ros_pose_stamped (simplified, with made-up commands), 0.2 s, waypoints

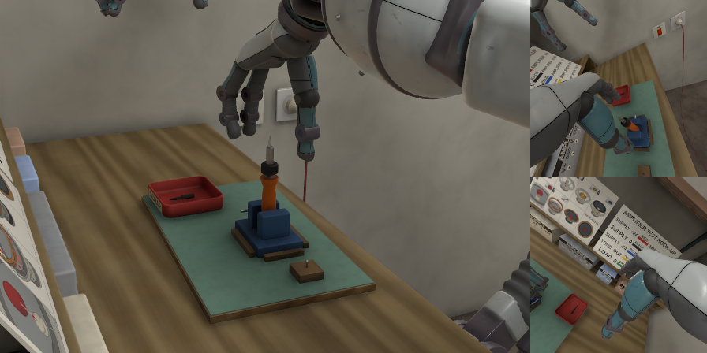R 535 -450 315, 0 0 -100, 100 0 0, 119, tips 21 -14 152, 30 130 154, 6 130 155. L 487 -203 169, -1 0 -100, -18 98 0, 101, tips 22 1 153, 34 -118 155, 9 -122 154. Camera 963 510 451, -51 -78 -37, -84 54 2
right_pose: {position: {x: 0.5349, y: -0.4496, z: 0.3150}, orientation: {x: -0.707, y: -0.707, z: 0.000, w: 0.000}}
right_gripper: {position: 0.1190}
right_thumb: {thumb_x: 0.0213, thumb_y: -0.0135, thumb_z: 0.1519}
right_index: {index_x: 0.0300, index_y: 0.1296, index_z: 0.1536}
right_middle: {middle_x: 0.0057, middle_y: 0.1302, middle_z: 0.1545}
left_pose: {position: {x: 0.4873, y: -0.2030, z: 0.1686}, orientation: {x: 0.090, y: -0.996, z: 0.000, w: 0.004}}
left_gripper: {position: 0.1006}
left_thumb: {thumb_x: 0.0218, thumb_y: 0.0012, thumb_z: 0.1533}
left_index: {index_x: 0.0335, index_y: -0.1181, index_z: 0.1554}
left_middle: {middle_x: 0.0088, middle_y: -0.1216, middle_z: 0.1544}

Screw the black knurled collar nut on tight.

right_pose: {position: {x: 0.5350, y: -0.4498, z: 0.3150}, orientation: {x: -0.707, y: -0.707, z: 0.000, w: 0.000}}
left_pose: {position: {x: 0.4873, y: -0.2031, z: 0.1626}, orientation: {x: 0.159, y: -0.987, z: 0.000, w: 0.004}}
left_gripper: {position: 0.0849}
left_thumb: {thumb_x: 0.0218, thumb_y: -0.0088, thumb_z: 0.1533}
left_index: {index_x: 0.0335, index_y: -0.1121, index_z: 0.1544}
left_middle: {middle_x: 0.0088, middle_y: -0.1116, middle_z: 0.1544}
